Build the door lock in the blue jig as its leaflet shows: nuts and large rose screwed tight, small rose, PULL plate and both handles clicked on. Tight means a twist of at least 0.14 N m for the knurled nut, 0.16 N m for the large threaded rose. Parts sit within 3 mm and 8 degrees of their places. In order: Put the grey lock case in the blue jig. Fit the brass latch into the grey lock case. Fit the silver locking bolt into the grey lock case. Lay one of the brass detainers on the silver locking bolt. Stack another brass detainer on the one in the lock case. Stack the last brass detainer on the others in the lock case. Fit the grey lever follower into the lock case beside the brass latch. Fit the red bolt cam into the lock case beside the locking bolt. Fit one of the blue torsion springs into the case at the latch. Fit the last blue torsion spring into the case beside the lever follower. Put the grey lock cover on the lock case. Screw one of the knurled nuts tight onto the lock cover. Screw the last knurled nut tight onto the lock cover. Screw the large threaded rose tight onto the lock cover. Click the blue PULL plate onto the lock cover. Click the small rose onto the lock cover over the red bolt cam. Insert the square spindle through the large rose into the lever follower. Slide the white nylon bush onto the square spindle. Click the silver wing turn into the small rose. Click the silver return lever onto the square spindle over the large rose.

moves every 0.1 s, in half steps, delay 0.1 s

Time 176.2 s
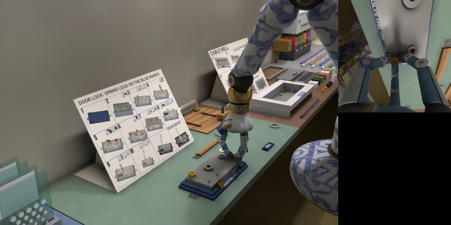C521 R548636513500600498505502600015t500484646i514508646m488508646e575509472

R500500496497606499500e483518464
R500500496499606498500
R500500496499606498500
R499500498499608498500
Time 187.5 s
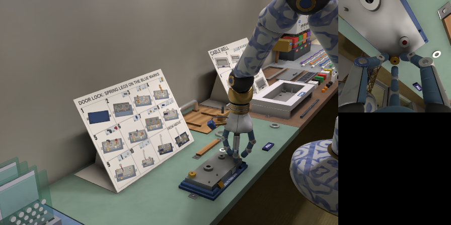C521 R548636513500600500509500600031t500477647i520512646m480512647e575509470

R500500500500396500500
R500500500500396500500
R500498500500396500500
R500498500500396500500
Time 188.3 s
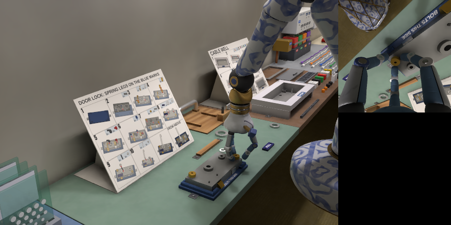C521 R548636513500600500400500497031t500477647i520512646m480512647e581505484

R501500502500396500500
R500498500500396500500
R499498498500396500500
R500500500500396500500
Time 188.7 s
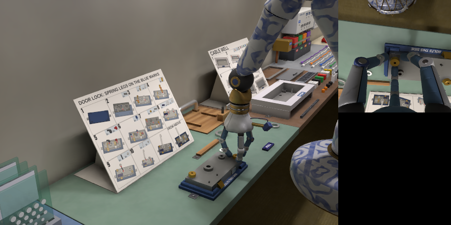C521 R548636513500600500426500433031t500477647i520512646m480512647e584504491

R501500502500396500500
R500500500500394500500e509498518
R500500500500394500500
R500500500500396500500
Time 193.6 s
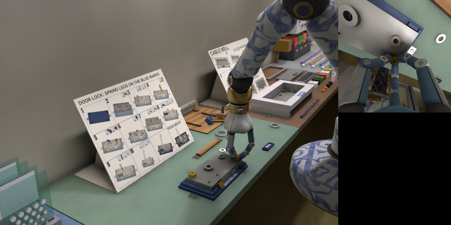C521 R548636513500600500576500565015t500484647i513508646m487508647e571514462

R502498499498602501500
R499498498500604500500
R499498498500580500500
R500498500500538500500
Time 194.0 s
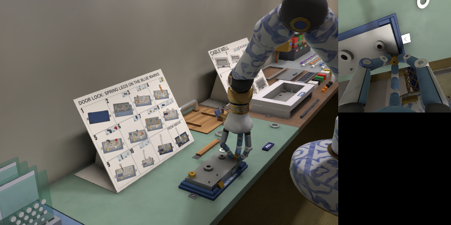C521 R548636513500600500600500500015t500484647i513508647m487508647e568519456

hold
Rt500509495i489493493m509489493
Rt500508497i491495495m507490495
Rt500508496
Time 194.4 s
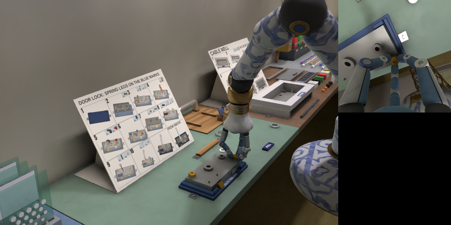C521 R548636513500600500600500495016t500483647i513508646m487508647e568519455

Rt500507497i493496496m506493496
Rt500503499i498498499m502498499
Rt500499500i501500500m500501500
Ri501500500m499501500
Rt500498500i501500500m499500500
Rt500498499i502501499m498500499
Rt500495499i505503499m495502499
Rt500496500i505503500
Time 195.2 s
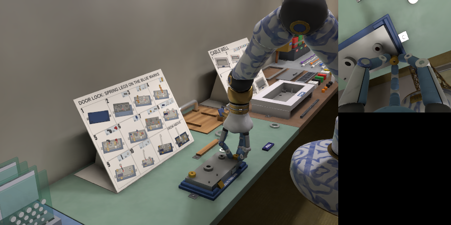C521 R548636513500600500600500495022t500480647i516509646m484509647e568519455

Rm496502500
hold
R500500500500492500500i501500500
R500500500500456500500e507490508
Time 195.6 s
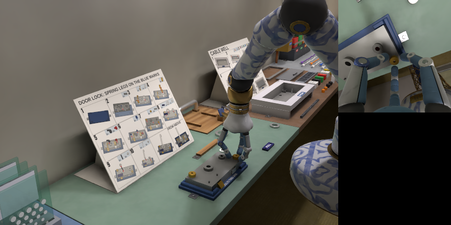C521 R548636513500600500600500496030t500476647i520512647m480512646e568519456

R502498499500416500500
R502498499500398500500
R500500500500394500500
R500500500500394500500e515478533
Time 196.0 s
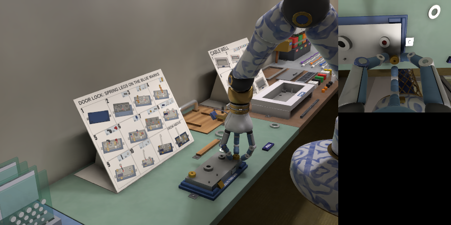C521 R548636513500600500583500555031t500476647i520512646m480512646e571514462

R500498500500394500500
R500498500500394500500
R501500502500394500500
R501500502502394499500
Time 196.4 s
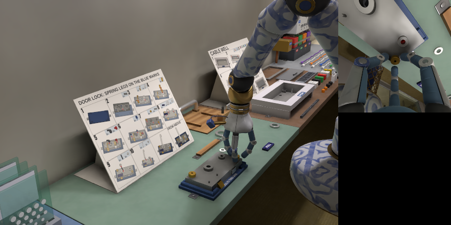C521 R548636513500600500508500600031t500476647i520512646m480512646e575509470

R500500500502396499500
R500500500499394498500
R500498500499394498500e512490530
R500498500500394500500
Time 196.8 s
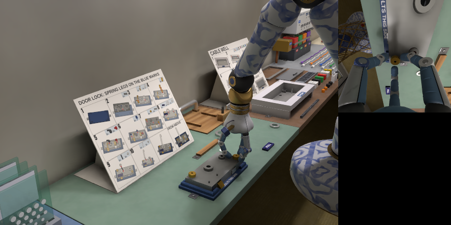C521 R548636513500600500434500575031t500476647i520512646m480512646e578506477

R500500500500394500500
R501500502499394498500
R500500500499394498500
R500500500500396500500
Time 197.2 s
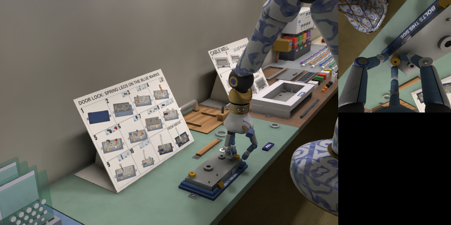C521 R548636513500600500401500514031t500476647i520512646m480512646e581505484

R500500500500396500500e511496521
R500498500500396500500
R500498500500396500500
R500500500500396500500
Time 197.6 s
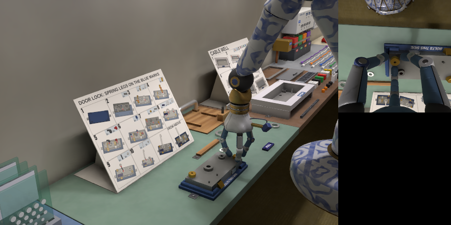C521 R548636513500600500421500439031t500476647i520512646m480512646e584504490

R500500500500394500500
R500500500500394500500
R502500499500394500500
R500500500500394500500e508500519
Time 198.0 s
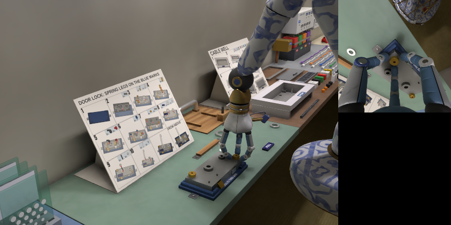C521 R548636513500600500489500401031t500476647i520512646m480512646e586503496

R500500500500402500500
R500500500500440500500
R501498502500480500500
hold
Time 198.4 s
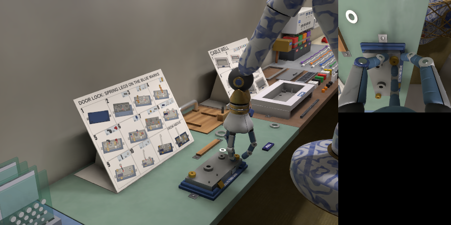C521 R548636513500600500545500411031t500476647i520512646m480512646e587503498

R500500500500500500500
Rt500504499i498499500m502499500
Rt500506499i496498500m504498500
Rt500505500
Rt500504500i496498500m504498500
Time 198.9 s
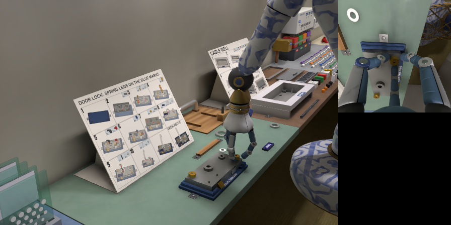C521 R548636513500600500545500411025t500481646i518510647m482510646e587503498

Rt500502500i496498500m504498500
Rt500499500i496498500m504498500
Ri496497500m499500500
Ri496497500
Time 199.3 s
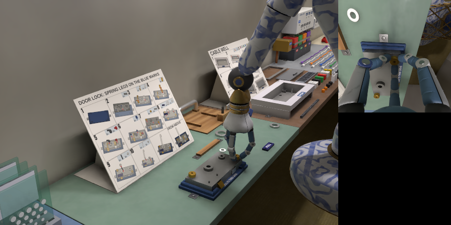C521 R548636513500600500545500411020t500481647i514508647m484509647e587503498

Rt500504499i496498498m506497498
R500500500t500509497i491495495m511494495
R500500500500502500500t500507497i493496495m510495496
R500502500500514500500t500507497i491495495m510494495
R502502499500530500500t500508496i490494494m512493494
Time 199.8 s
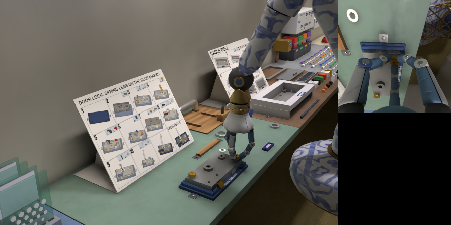C521 R548636513500600500541500409017t500483646i513507646m485509647e587504498

R502502499500560500500t500509496i489494494
R500502500500590500500t500510496i487494493m514492493
R500500500500602500500t500511495i485494492m514490492
R500500500500604500500t500512494i483494491m516488490
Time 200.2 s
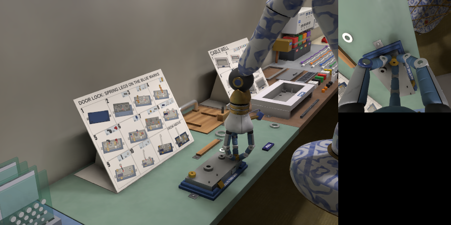C521 R548636513500600500483500401016t500484646i513505646m487510646e586504494

R500500500500604500500m515488490
R500500500500602500500t500511495
R501500502500602500500i483495491e484504470
R503500501500604500500
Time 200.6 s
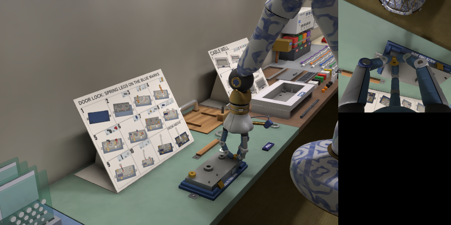C521 R548636513500600500413500450015t500484646i513506646m487510646e583504488

R500500500500604500500
R501500502500604500500i483495491m515487490
R501500502500604500500
R503500501500602500500
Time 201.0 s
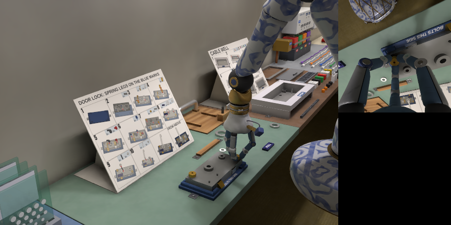C521 R548636513500600500401500517015t500484646i513506646m487510646e580505483

R503500501500604500500
R502500499500604500500i483496492m515486490e485510467
R502500499500602500500
R503500501498604501500
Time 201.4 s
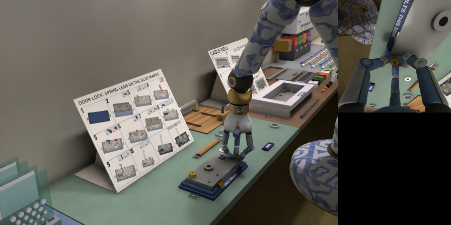C521 R548636513500600500443500582015t500485646i513507646m487510646e577507476

R503500501498602501500t501510495i482495490e485514465
R502500499500604500500t501510495i482496491m514486490
R504500498500604500500
R504500498500602500500
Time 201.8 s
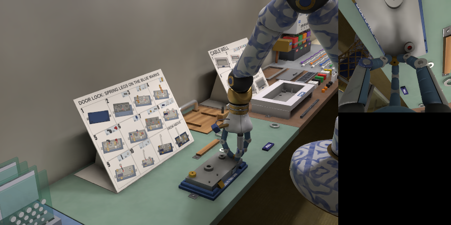C521 R548636513500600500526500596015t500484646i514506646m487510646e574510469

R504500498500604500500
R504500498500604500500t501510495i481499491m513485491
R503500496500604500500e481526460
R503498496500604500500t501510495i479502491m511483491
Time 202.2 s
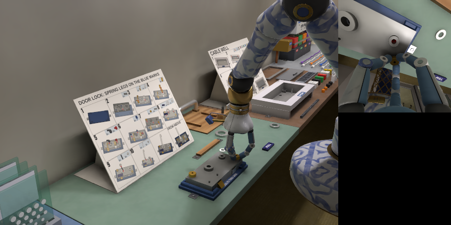C521 R548636513500600500587500550015t500485646i515503646m490512646e571515461

R503498496500604500500
R504500498498596501500t501510495i478504491m508480491
R503500496498562501500t501511495m507479491e488520477
R501500497499524498500t501513494i480499490m504479492
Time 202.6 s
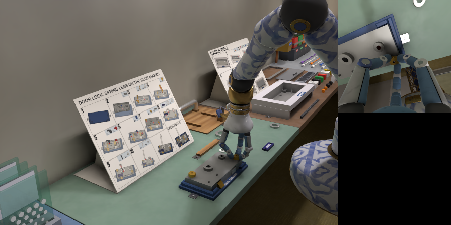C521 R548636514499600500600501496014t500483646i512507646m492512645e568520455

R500500496499504498500t501513494i482499491m505479492
Rt502513494
Rt501510496i486499494m507486494
Rt500503498i495500498m502495498
Rt500499500i500501500m499500500
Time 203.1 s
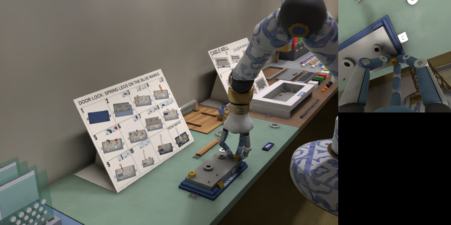C521 R548636514500600500600500495016t500483646i513507646m492514645e567520454

Rt500498500i500501500m498500500
Rt500498500i500502499m497499500
R501500497t500498500i500502499m497500500
Rt500495500i505505499m492501500
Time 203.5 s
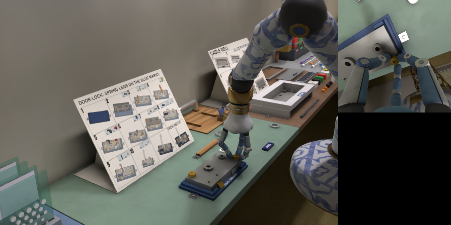C521 R548636513500600500600500495021t500480646i516508646m490514645e567520454

Ri506505500m490500501
Ri506505500m492499501
Ri503502501m495498501
hold
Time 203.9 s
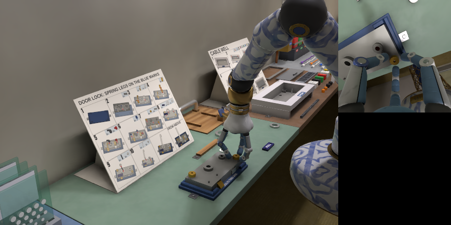C521 R548636513500600500600500496033t500476646i522513646m480513646e567520454

hold
Rt500501500i499499500m501498500
Rt500505498i494496497m506496497
R500500500500476500500t500502500i497498499m502498499
R500500500500434500500t500499501i500500501m498501501
R500498500500406500500
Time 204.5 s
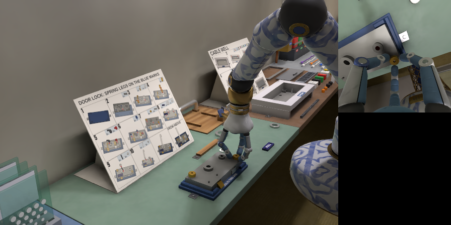C521 R548636513500600500598500518027t500478646i519511646m482510645e568518457

R501498502500396500500
R500500500500394500500
R500500500502394499500
R500498500502394499500e516482530
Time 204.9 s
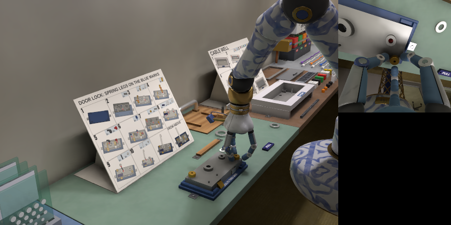C521 R548636513500600500564500577031t500477647i520512647m480512647e572512465

R500498500500394500500
R500500500499394498500
R501500502499396498500
R500500500500418500500
